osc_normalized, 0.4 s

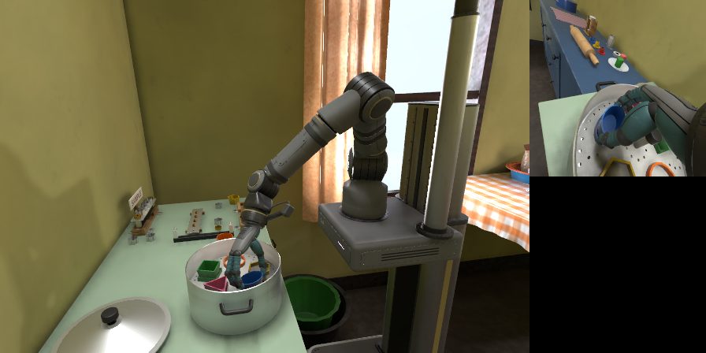R 435 230 98, -17 27 -95, 84 54 1, 52, tips 13 7 105, 18 72 105, 4 72 105. Base. Camera 468 776 493, -13 -95 -29, -99 14 -4

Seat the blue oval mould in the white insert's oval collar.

[-0.002, -0.001, -0.021, 0.000, 0.000, 0.000, 0.07, 0.000, 0.000, 0.000, 0.000, 0.000, 0.000, 0.000, 0.000, 0.000, 0.000, 0.000, 0.000]
